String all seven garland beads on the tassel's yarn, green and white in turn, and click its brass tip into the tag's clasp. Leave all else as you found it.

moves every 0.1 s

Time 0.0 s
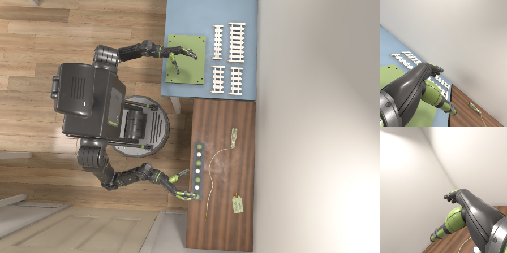C584 R501760211597512520523458412096t515488623i521606624m504606625r487607622l472604602e393814207 L497778358564516425424516437096t515512623i521394624m504394625r487393622l472396602e381812380

R501500500 L501500500
Lm500502500
Li498500500m500519499r500511501l500502501
Li496500500m500544485r500542494l502524507
Li495500500m502554462r502563467l506554496
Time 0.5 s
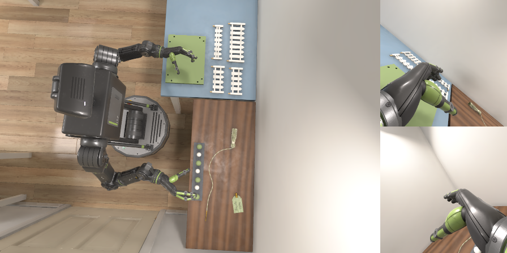C584 R501760211597512520523458412096t515488623i521606624m504606625r487607622l472604602e393814207 L497778358564516425424516437085t515512623i518395624m504429617r487424620l473412608e381812380

Lm502540457r503550448l507560468
Li498500500m502517470l505537455
Ll501510465
Lm500501494l500500486
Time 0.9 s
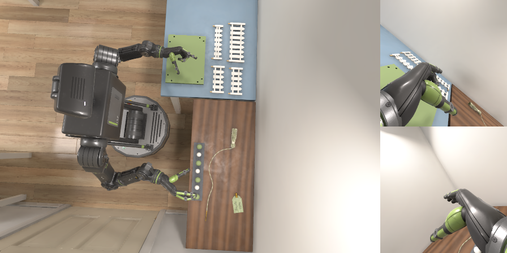C584 R501760211597512520523458412096t515488623i521606624m504606625r487607622l472604602e393814207 L497778358564516425424516437071t515512623i515395624m506457578r490461571l478462564e381812380

Lm500500495r500499495l500499494
Rm500498500
Ri498500500m500481499r500489501l500498501 Lr500500498
Ri496500500m500456485r500458494l502476507 Lr500500499
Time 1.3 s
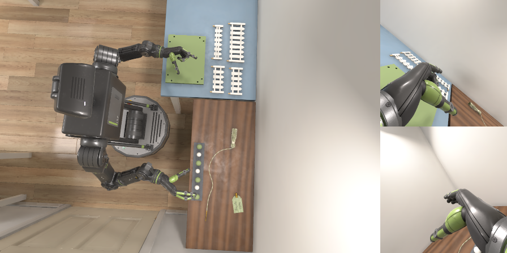C584 R501760211597512520523458412096t515488623i520606624m504593625r487599622l472602603e393814207 L497778358564516425424516437072t515512623i515394624m506457574r490460567l479461560e381812380

Ri495500500m502445462r502437467l506446496
Rm502460457r503450448l507440468
Ri498500500m502483470l505463455
Rr501497480l501490465
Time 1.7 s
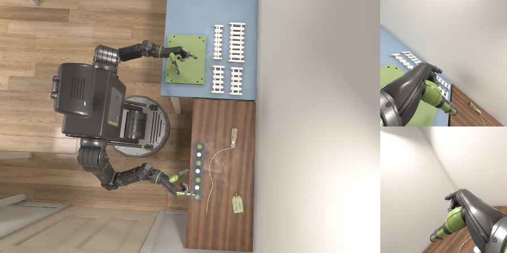C584 R501760211597512520523458412071t515488623i516605624m506543580r490539572l479538570e393814207 L497778358564516425424516437072t515512623i515394624m506457574r490460566l479461560e381812380

Rm500499494l500500486
Rm500500495r500501495l500501494
R501497500 L500497500
R501492500r500500498e500492500 L500492500e500493500
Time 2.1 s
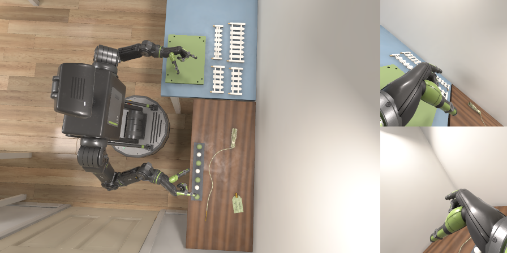C584 R501759211597512520523459412072t515488623i515606624m506543574r490540567l478539560e393814206 L497777358564516425424516437072t515512623i515394624m506457574r490460566l479461560e381812380

R500485500r500500499e498484500 L501485500e499484500
R500479500e499479500 L501479500e500479500
R501475500e503478498 L501475500e503480500
R501475500e504478498 L501475500e503480500
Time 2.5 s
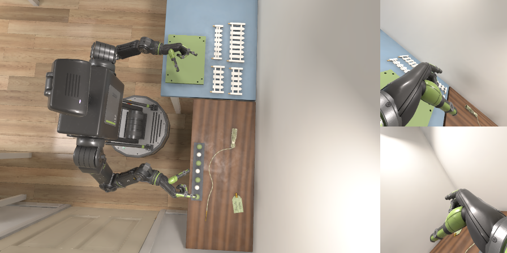C584 R501749211597512520523458412072t515488623i515606624m506543574r490540566l479539560e394806206 L497767358564516425424516437072t515512623i515394624m506457574r490460566l479461560e382805380

R501477500e502479499 L501477500e502480501
R501479500e501480500 L501479500e501480500
R500480500e500480500 L500480500e500480500
R500481500e499481501 L500481500e499480500
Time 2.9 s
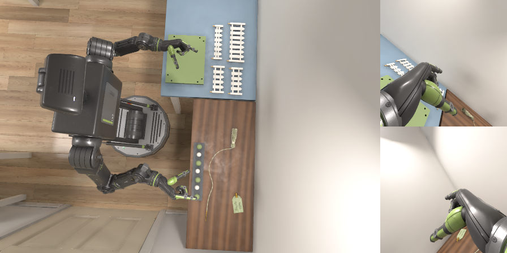C584 R501740211597512520523458412072t515488623i515606624m506543574r490540566l479539560e394796205 L497758358564516425424516437072t515512623i515394624m506457574r490460566l479461560e382796380

R500482500e499481501 L500482500e499480500
R501481500e499481501 L501482500e499480499
R501480500e500480501 L501480500e500480499
R501481500e499480501 L500480500e499479500
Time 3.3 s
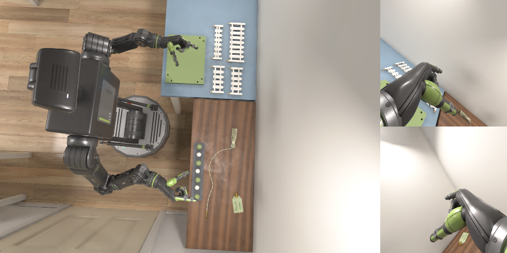C584 R501732211597512520523458412072t515488623i515606624m506543574r490540566l479539560e394788206 L497749358564516425424516437072t515512623i515394624m506457574r490460566l479461560e382787380

R500485500e495481503 L500485500e496479500
R500492500e495488503 L500492499e496486499
hold
L500500500
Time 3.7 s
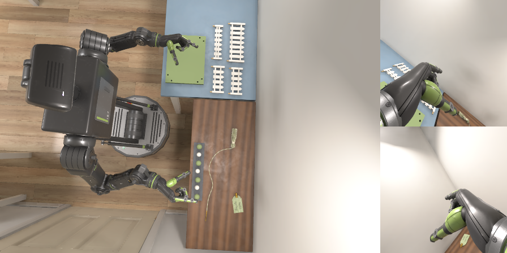C584 R501729211597512520523458412072t515488623i515606624m506543574r490540566l479539560e393782207 L497747358564516425424516437072t515512623i515394624m506457574r490460566l479461560e381781380

hold
hold
hold
hold
R502498503501499500500
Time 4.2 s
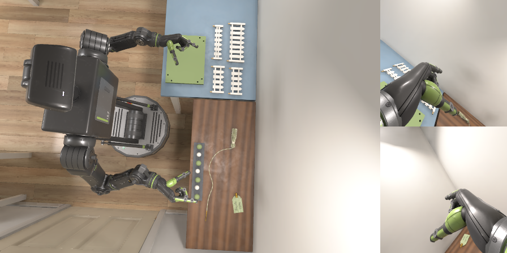C584 R501729211597512520523459412072t515488623i515606624m506543574r490540566l479539560e393783207 L497746358564516425424516437072t515512623i515394624m506457574r490460566l479461560e381781380

R504496508501497499500
R507494513502495498500
R509491518503493498500
R512488523503491497500
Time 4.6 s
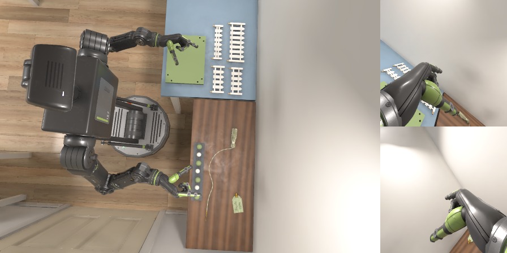C584 R505726218595508529530461413072t515488623i515606624m506543574r490540566l479539560e397783207 L497746358564516425424516437072t515512623i515394624m506457574r490460566l479461560e381781380

R513485528504489496500
R513483534504487496500
R513480540504485496500e529495497
R512477545504483496500e533492496
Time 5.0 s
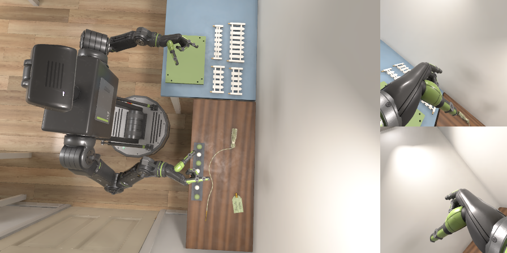C584 R511718235587499549545464418072t515488623i515606624m506543574r490540566l479539560e409782207 L497747358564516425424516437072t515512623i515394624m506457574r490460566l479461560e381781380

R509474549504482496500e535490498
R506472553503480495500e537488499
R503470557502479495500e538485499
R498469560500478496500e540481500
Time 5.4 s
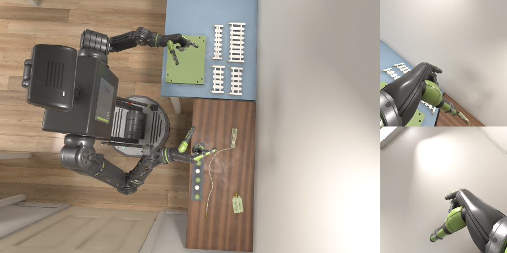C584 R513705260569491572565463434072t515488623i515606624m506543574r490540566l479539560e425777208 L497746358565516425424516437072t515512623i515394624m506457574r490460566l479461560e381781380

R493470562499477496500e540477499
R488472563497476496500e540474499
R483474563496477497500e540470499 L499499500
R478477562494477497500e539465500
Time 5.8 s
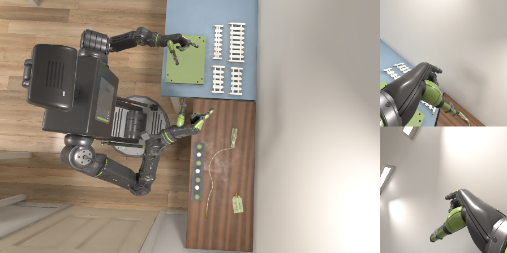C584 R506693289539492592582457462072t515488623i515606624m506543574r490540566l479539560e443766208 L497747358565516425424516437072t515512623i515394624m506457574r490460566l479461560e381781380

R475482560492478498500e536462500
R472487557491479499500e533459500
R471493553489480499500e530456500
R471498548488482500500e527454500
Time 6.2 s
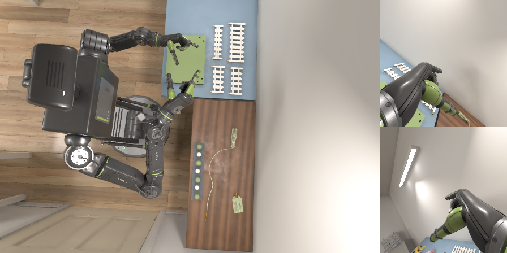C584 R493689315509506599588452495072t515488623i515606624m506543574r490540566l479539560e458749209 L497747358564516425424516437072t515512623i515394624m506457574r490460566l479461560e381781380

R473503542487485500500e523452501
R475507536486487501500e519452501
R477510531485488501500e515452501
R481513526485491501500e512452502
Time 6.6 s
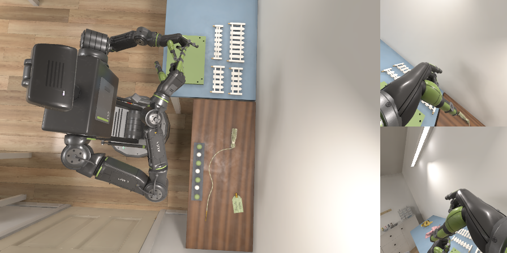C584 R482694331489527596587455522072t515488623i515606624m506543574r490540566l479539560e467728210 L497747358564516425424516437072t515512623i515394624m506457574r490460566l479461560e381781380

R486514520486493501500e508453502
R489515514486495502500e505455502
R492514510487497502500e502459503
R495514507488499501500e499461503 Le500500500
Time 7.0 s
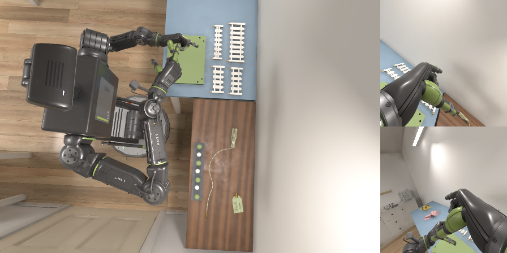C584 R478702337482545587586464536072t515488623i515606624m506543574r490540566l479539560e469709212 L497746358564516425424516437072t515512623i515394624m506457574r490460566l479461560e381780380

R499512503489500501500e497463502
R501511501490500501500e496468502
R501508500491501501500e496471503
R502508498493502501500e495475503
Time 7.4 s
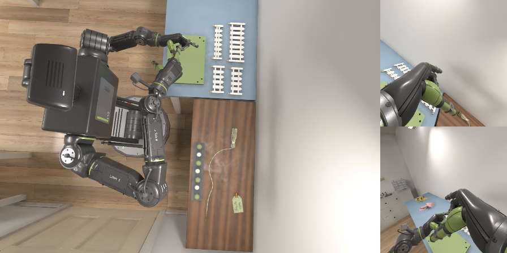C584 R479707338482557580587471540072t515488623i515606624m506543574r490540566l479539560e468695213 L497747358564516425424516437072t515512623i515394624m506457574r490460566l479461560e381781380

R502506497494502501500
R502503497495501500500
R501502498497501500500e497488501
R500501498498501500500
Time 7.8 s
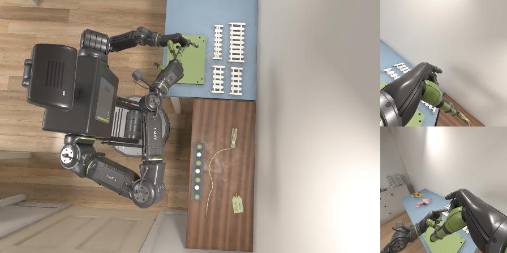C584 R480709337483562577588474540072t515488623i515606624m506543574r490540566l479539560e466688213 L497747358564516425424516437072t515512623i515394624m506457574r490460566l479461560e381781380

hold
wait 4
R498498498
hold
hold
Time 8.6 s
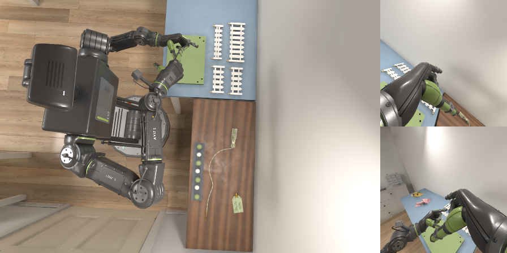C584 R480709337483562577588474540072t515488623i515606624m506543574r490540566l479539560e466687213 L497747358564516425424516437072t515512623i515394624m506457574r490460566l479461560e381781380

hold
Rt500510502i500490502 L509505487505500504500t500490502i500510502
Rt500512501i500489501 L519510475511501509500t500488501i500511501
Rt500513501i500486501 L524512469513501511500t500487501i500513500
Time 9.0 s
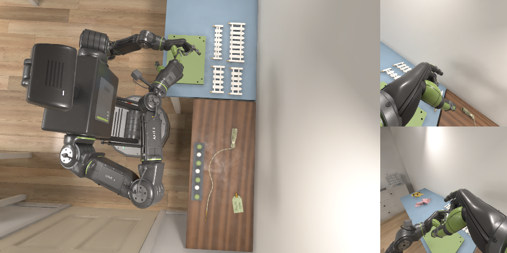C584 R480709337483562576588474540056t515498625i515595625m506543574r490540566l479539560e466687213 L503750351562529427422515440056t515502625i515405625m506457574r490460566l479461560e389784377

Rt500510500i500489500 L525513469514500512500t500491497i500511492
Rt500511500i500488500 L525513469514500512500t500490491i500513484
R498498499t500511500i500489500 L525514469514501511500t501487483i501511484
Rt500510500i500488500 L525514468514501511500i501510490
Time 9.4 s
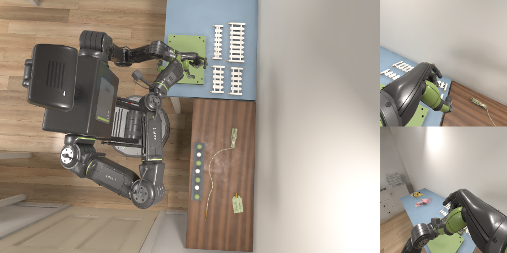C584 R480709337483562577588474540036t515511625i515580626m506543574r490540566l479539560e466687213 L514758337554554435418513444032t517486612i516422609m506457574r490460566l479461560e411789371

Rt500510500i500488500 L525514468514501512500t500489491i501511497
Rt500509500i500488500 L525514468514501512500t500490497i501512500e551492489
Rt500509500i500495500 L525514468514500511500t501491498i502512500e550487496
Ri500498500 L525514469514500511500t501491499i500505500e548484493
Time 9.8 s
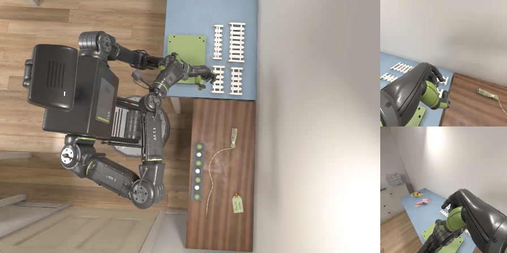C584 R480709337483562577588474540019t515522625i516569626m506543574r490540566l479539560e465687213 L526766324541575448416510447013t517475606i518436608m506457574r490460566l479461560e433785365

Rt501508498i501490497m500500499r500500499l500500499 L525514469513501512500i500504500e548480491
Rt500504500i500497500m500501500r500501500l501500500 L525514468513501512500t500493500i500502500e548475492
Rt500509498i500492498m500500499r500500499l500500499 L526515468514501511500t500502499i501506498r500500499l500500499e547472489
Rt501519494i502484494m500500497r500500497l500500498 L526515468513501511500t500501500i500501500r500499500l501500500e545468486
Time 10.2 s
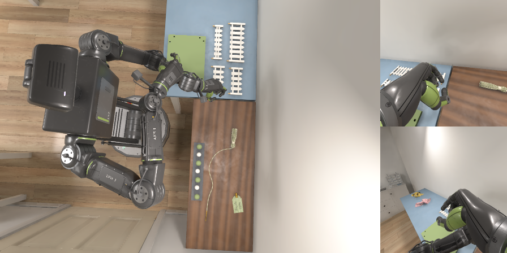C584 R480709337483562577588474540006t516531623i516561624m506543573r490540565l479539559e465686213 L537774310525590465414505450007t517470606i518440607m506457574r490460566l478461559e454775361

Rt500503499i500498499m500500501r499500500l500500501 L525515469513501511500t500499500r500499500e543464483
Rt499493502i498509503r500500501l500500501 L525514472512500511500r500500501e535466474
Rr500500502 L522512474511500509500t501497498i501504498r500500499e525472466
Ri499506502 L512506483507501505500t500499500i500500499r500501500
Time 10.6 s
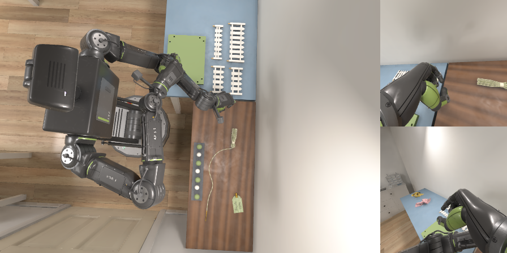C584 R480709336483562577588474540010t515529624i515565625m506544574r490540566l478539559e465686213 L547780298511598482413501451004t518467605i518441607m506457574r490460566l479461560e470761350

Li500499500
Ri500501500 L498499501499500500500t500500501
L498500502
hold
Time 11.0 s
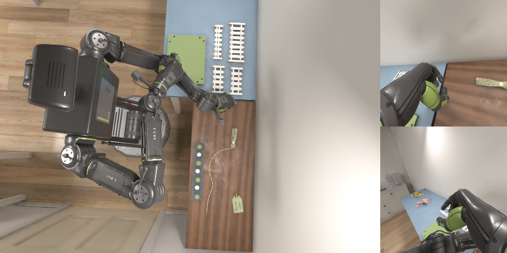C584 R480709337483562577588474540012t515528624i515565625m506544575r490540566l478539559e465686213 L547780298510598482413500451004t518467606i518439607m506457574r490460566l479461560e470759348

Lr500499500
R500500500 L499498499
hold
hold
hold
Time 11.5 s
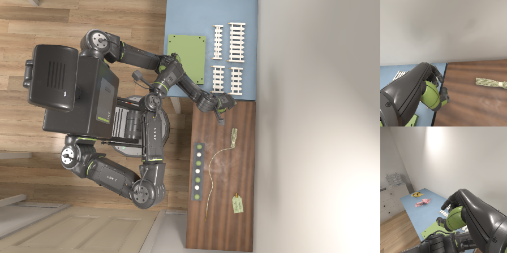C584 R480709336483562577588474540012t515528624i515565625m506544574r490540566l478539559e466687213 L547780298510598482413500451004t518467606i518439608m506457574r490460566l479461560e470759348

B501499497
B503496488
B506491476
B509487463
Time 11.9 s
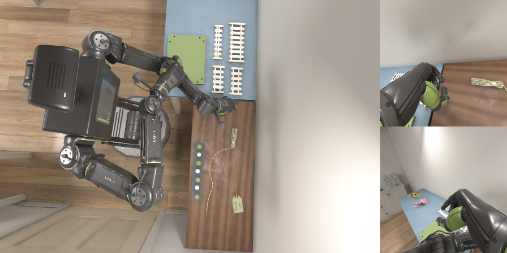C584 R482709333486562577589474537012t515528624i515565625m506544575r490540566l478539559e464687209 L548780291510598481411500454004t518467606i518439608m506457574r490460566l479461560e473759343

R500499495 B511483452
B513479443
B515476435
B516475430
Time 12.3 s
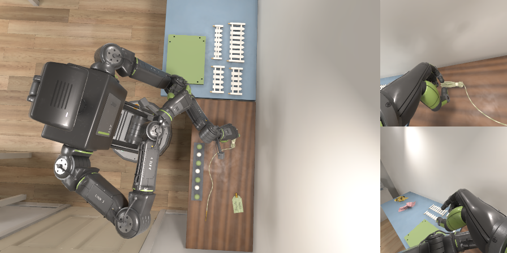C584 R492709306499562578594474521012t515528624i515565625m506544575r490540566l478539559e452687188 L549780254506598480405500470004t518467606i518439608m506457574r490460566l479461560e484759319

B517474427
B517473426
B516473426
B515475430
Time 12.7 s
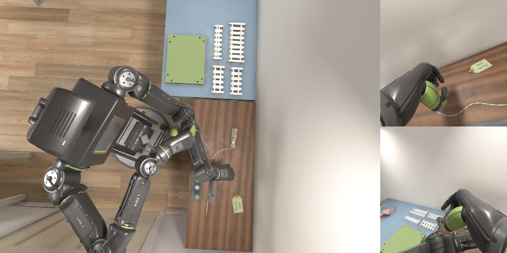C584 R497709270517562576597474499012t515528624i515565625m506544575r490540566l478539559e431687165 L541780207501598479400500492004t518467606i518439608m506457574r490460566l479461560e492759285

B515477436
B513480443
B511483453
B509487464
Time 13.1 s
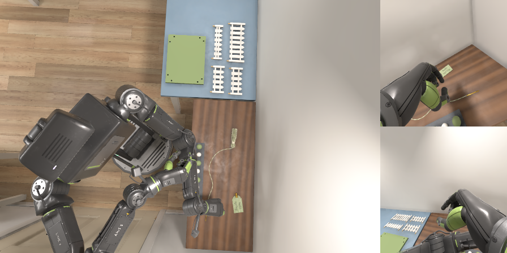C584 R494709241531562572595474482012t515528624i515565625m506544575r490540566l478539559e411687150 L526780171498598480401500510004t518467606i518439608m506457574r490460566l479461560e493760257

B506492476
B502497488
hold
hold
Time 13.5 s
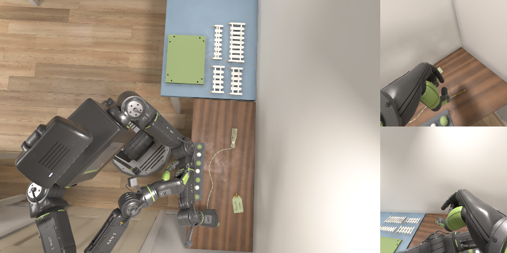C584 R493709235534562571594474478012t515528624i515565625m506544575r490540566l478539559e406687147 L522780163497598480401500515004t518467606i518439608m506457574r490460566l479461560e492760250

hold
hold
hold
hold
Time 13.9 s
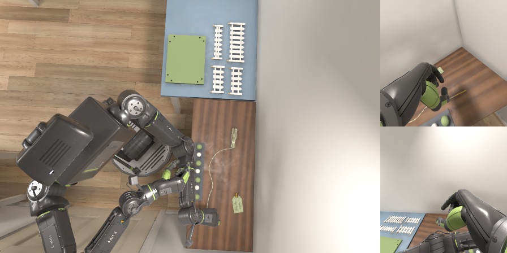C584 R493709235534562571594474478012t515528624i515565625m506544575r490540566l478539559e406687147 L522780164497598479401500515004t518467606i518439608m506457574r490460566l479461560e492759250

hold
hold
hold
L501513501
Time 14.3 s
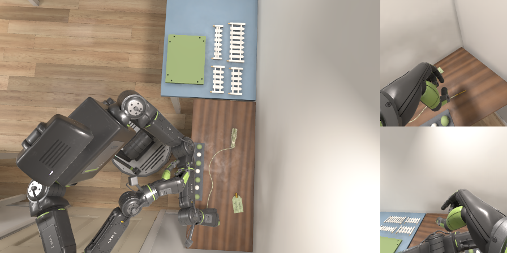C584 R493709235534562571594474478012t515528624i515565625m506544575r490540566l478539559e406687147 L522780164497598479401500515004t518467606i518439608m506457574r490460566l479461560e492759250

L502529500
L503539500500499500500
L503542500
L501540501
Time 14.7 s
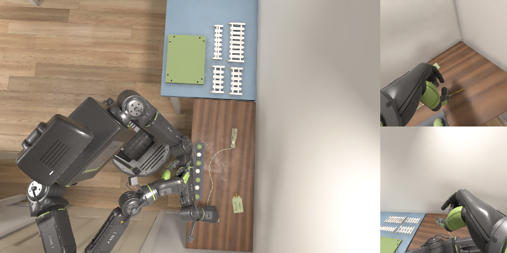C584 R493709235534562571594474478012t515528624i515565625m506544575r490540566l478539559e406687147 L524796163497598480401500514004t518467606i518439608m506457574r490460566l479461560e489764252

L500536501
L500530501
L499524501
L499513501
